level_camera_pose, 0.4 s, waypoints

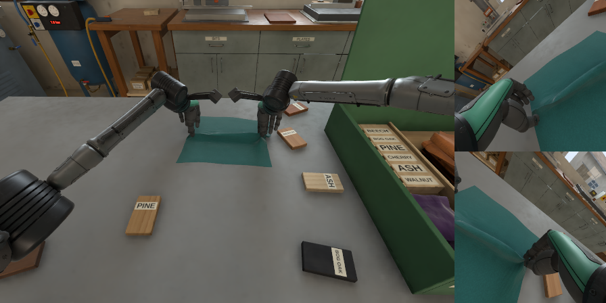R 111 403 526, 0 100 1, 8 -1 100, 0, tips 14 39 125, 21 50 125, 3 49 126, -12 47 122, -28 49 110. L -109 404 543, -1 100 3, -7 3 -100, 31, tips 14 -23 124, 22 -70 126, 4 -69 125, -12 -70 122, -27 -71 110. Base. Head 0 32. Camera 1240, 0 68 73, 100 0 0
R528601382500600501508499600000t500500500i500500500m500500500r500500500l500500500 L473601386499600503493503400031t500500500i500500500m500500500r500500500l500500500 B500500500 E500500

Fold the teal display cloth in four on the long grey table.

R528601381500600501506499600000t503516494i499490496m501495498 L473602386499600503493503400030t500499500i499501499 B499500500
